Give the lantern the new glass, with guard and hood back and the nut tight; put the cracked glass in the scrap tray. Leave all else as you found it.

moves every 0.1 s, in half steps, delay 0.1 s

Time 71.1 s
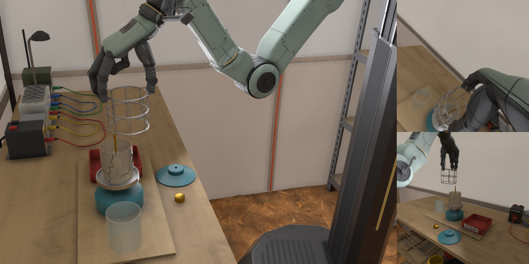C527 R465587468499600500409499459092t519501649i530612650m508612650r487551568e543592511

R583550466
R581554467
R574562470
R569570473
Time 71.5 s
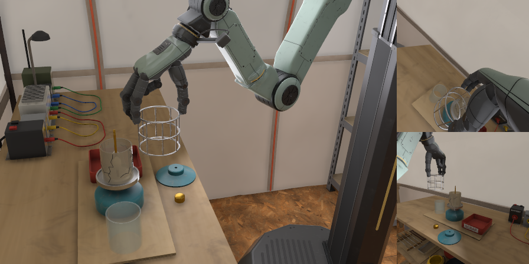C527 R484597460499600500409499459092t519501649i530612650m508613650r487551568e559601511

R560578474
R549586478
R537592485
R528596489
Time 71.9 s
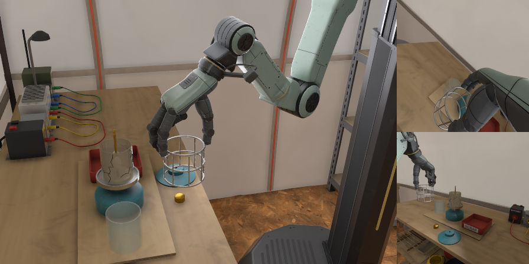C527 R497614454500600500409500459092t519501649i530612650m508613650r487551568e575608516

R518598494
R509596498
R502576499t501507501i500497501m499495500r500501499
R500552500
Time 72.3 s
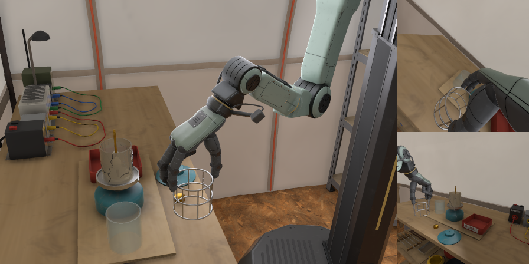C527 R501636453500600500409500459092t519501649i530612650m508613650r487551568e585612524

R499526502
hold
hold
R500498500
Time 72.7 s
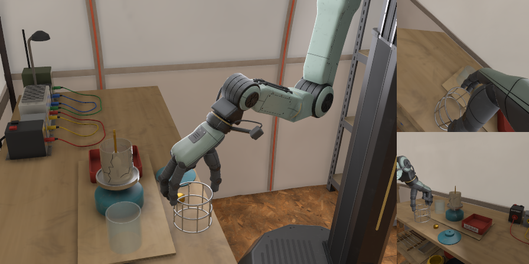C527 R501644453500600500409500459092t520501649i531612651m507612650r487552567e587612526

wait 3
R501512498
R501526496
R501526498
R498520499t499506500i500498500m501497500
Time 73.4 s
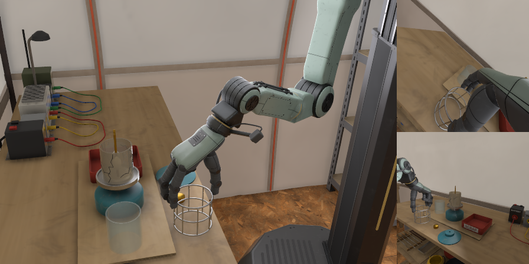C527 R502647452500600500409500459092t520501649i531612651m507612650r487552567e587612526

Rt500502500i500499500m500499500
R500502500t500499500i500501500m500501500
hold
Rt500499500i500501500m500501500
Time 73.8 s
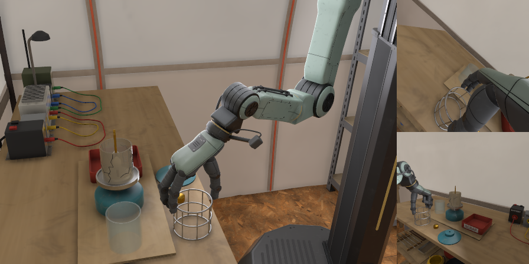C527 R501649452500600500409500459095t520499649i531613651m508613650r487552567e587612527

Ri500501500m500501500
Rt500497500i500503500m500503500
Rt500495500i500505500m500506500r500499504
Rt500495500i500504500r500497507
Rr500497508
Rr500498507
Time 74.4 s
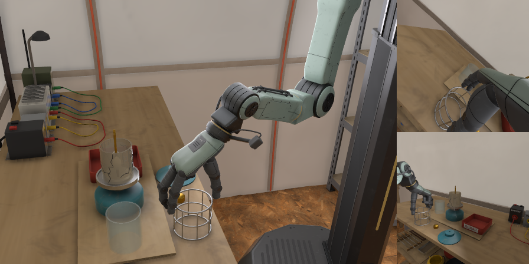C527 R501649452500600500409500459105t519494649i531618650m508619650r487550571e588612527

Rt500499500i500501500r500500505
Rr500500503
Rr500500502
hold
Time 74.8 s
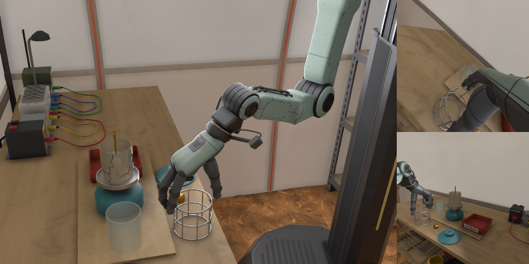C527 R501649452500600500409500459108t519492649i531620650m508620650r487548579e588612527

R500496500t500502500m501499500
R500480500t500505500i500496500m501495500
R499460502t500505500i500493500
R493438504t500504500i500492499m500495500
R481420508t500504500i500498499m500495500
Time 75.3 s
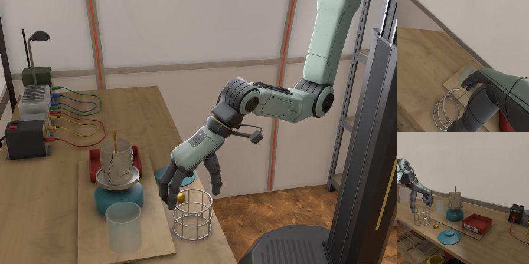C527 R501645452500600500409500459099t520497649i531615651m509616650r487548579e587612526

R463418515t500501500i500502500m499500500
R447428521t500505501i500499501m500498500r500500499
R433442528t500501500i500498500r500500501
R424452532t500501500i500499500m500499500r500500501
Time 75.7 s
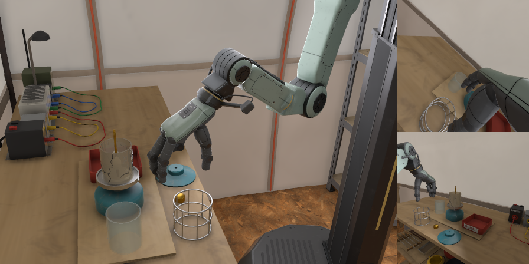C527 R494628455500600500409499459093t520500649i531613650m508613650r487548579e579610521

R419458535t500504500i500499500m500498500r500500498
R419460535t500507500i500498500m500496500r500500496
R419462535i500497500
R419462535t500497500i500502500m500501500r500500502
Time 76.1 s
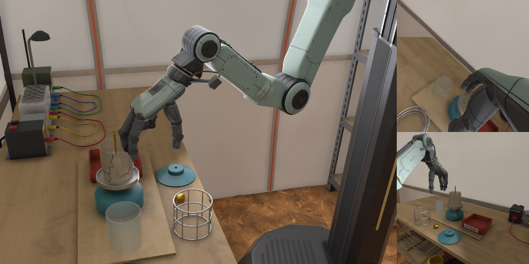C527 R476618463500600500409500459085t520505649i531610650m508610650r487548578e565605517

R421460533t500494500i500501500
R425462532
R442470526
R460480519
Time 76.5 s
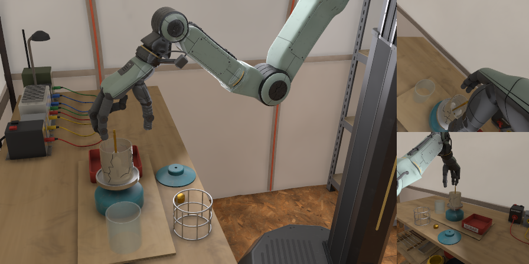C527 R458609470500600500409500459089t520502649i531611650m508610650r487548579e550598516

R479490509
hold
hold
hold
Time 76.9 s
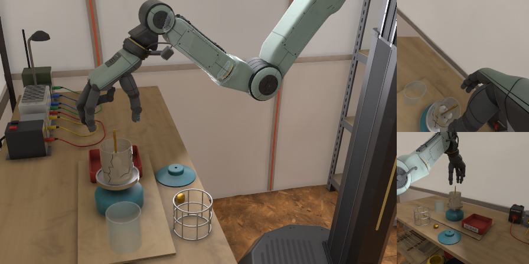C527 R453607473500600500409500459089t520502649i531610650m508610650r487548579e545595517

hold
hold
hold
R500514500
R500532500
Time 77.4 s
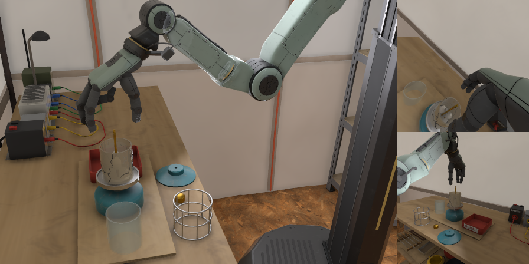C527 R453607473500600500409500459089t520502649i531610650m508610650r487548579e546596517

R500550500
R500558500500502500500
R502554501
R502544501
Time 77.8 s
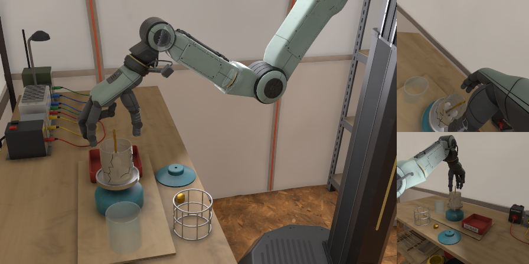C527 R453618473500600500408500460089t520502649i531610650m508610650r487548579e549598518

R500536500
R500528500
R500518500
hold
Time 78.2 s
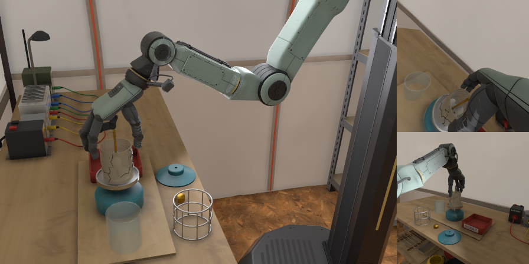C527 R453626473500600500408500460089t520502649i531610650m508610650r487548579e552600519

hold
Rm500498500
Rt500503500i500496500m500495500
Rt500506500i500493500m500492500
Rt500509500i500490500m500490500
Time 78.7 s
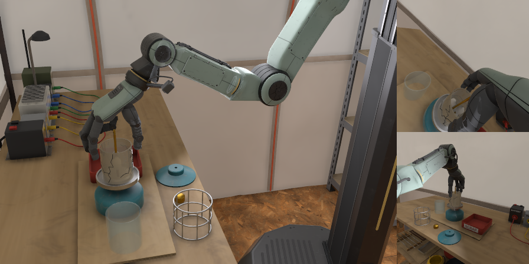C527 R453626473500600500408500460087t520502649i531609650m508608650r487548579e553600519

Rt500509500i500491500m500495500
Rt500498500i500496500m500500499
Rt499500500i500501500m500498500
Rt500505500i500499500m500496500r500500498
Rt500510500i499497500m500495500r500500496
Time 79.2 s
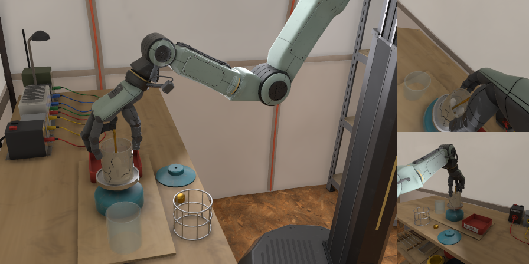C527 R453626473500600500408500460076t519507649i531602650m508602650r487548579e553600519

Rm500495499
Rt500510500i499495500m500494499r500500496
Rr500500497
Rr500500497
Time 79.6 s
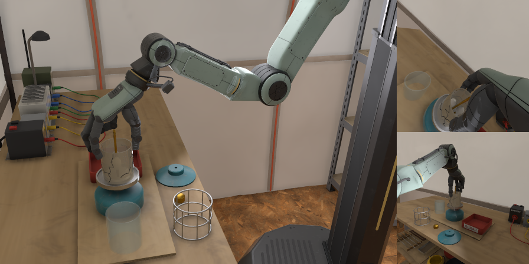C527 R453626473500600500408500460073t520508649i530601650m508601650r487548574e553600519

Rr500501497
hold
R500496500r500501497
R500480500
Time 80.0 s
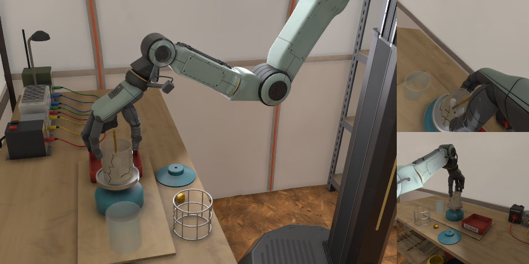C527 R453626473500600500408500460073t520508649i530601650m508601650r487549571e553600519

R500458500r500501498
R502442501
R502434501t501510500r500502499
R500428500
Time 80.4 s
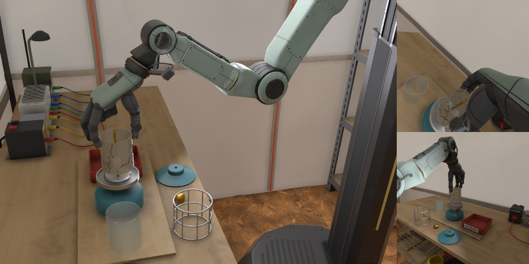C527 R453616473500600500408500460073t519508649i530601650m508601650r487551568e550599518

R500428500
R499426502
R499422504
R496422515
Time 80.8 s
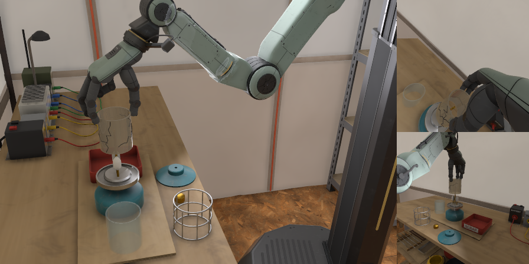C527 R453600473500600500408500460073t520508649i530601650m508600650r487552568e544594516

R493430533
R488456555
R483488572
R483516582
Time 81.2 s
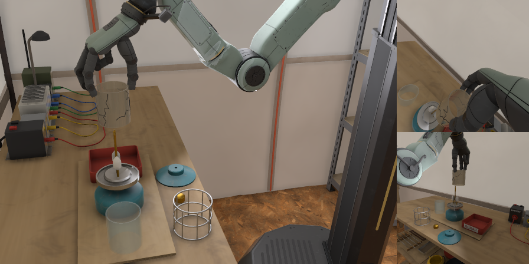C527 R451588482500600500408500460073t520508649i530601650m508600650r487552568e537589517

R482534586
R482548584
R483558580
R483566572
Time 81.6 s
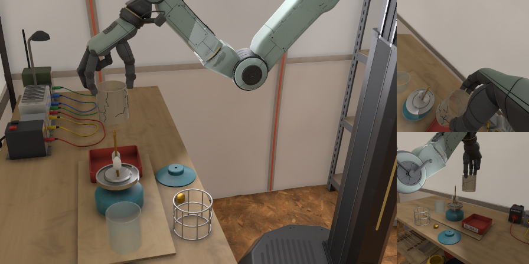C527 R447596501500600500408500460073t520508649i530601650m508600650r487552568e538592527

R486576560
R492586547
R493590533
R496594522
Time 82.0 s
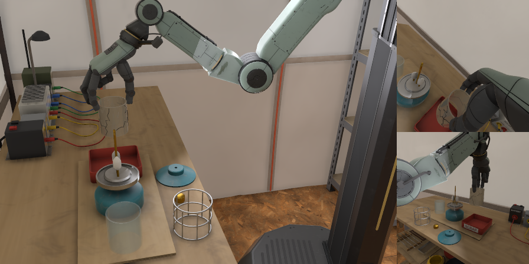C527 R444614513500600500408500460073t520508649i530601650m508600650r487552568e544597535

R499592510
R499574502
R500550500
R501524498t499510500r500500499
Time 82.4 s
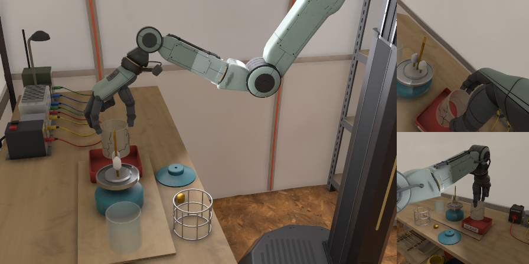C527 R443632516500600500408500460073t520508649i530601650m508600650r487552568e550601536

hold
R502498501
hold
hold
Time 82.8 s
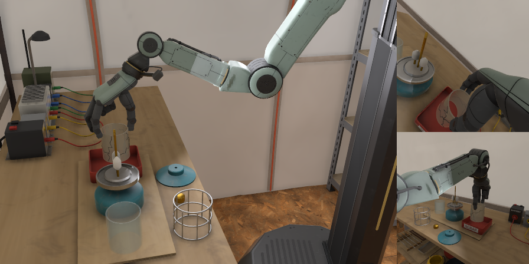C527 R444635516500600500408500460073t519508649i530601650m508600650r487552567e552602536

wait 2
R497520503
R494540509
R496548507
R499546502
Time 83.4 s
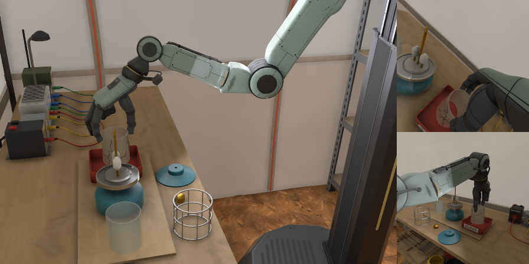C527 R443639516500600500408500460073t519508649i530601650m508600650r487552567e552602536

R500536500
R500524500t501507500i500497500m500496500
R502516501t500503500i500499500m500499500
Rt500500501i500501500m500501500
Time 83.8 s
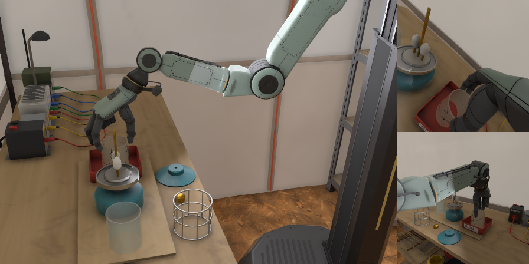C527 R442646517499600500408499460073t519508649i531600650m508600650r487552567e553602537

Rt500499500m500501500
Ri500501500m500501500
Rt500499500i500501500m500501500
Rt500497500i500503500m500503500
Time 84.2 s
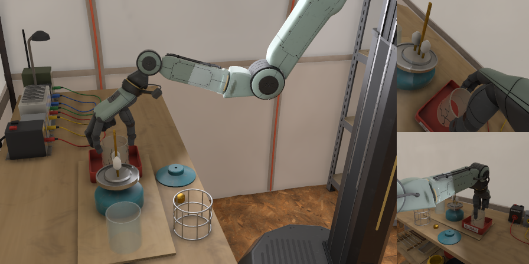C527 R443648517500600500408500460076t519506649i531602650m508602650r487552567e553603537

Rt500494500i500507500m500508500r500498504
Rt500496500i500507500m500508500r500497507
Rr500497508
Rr500499507
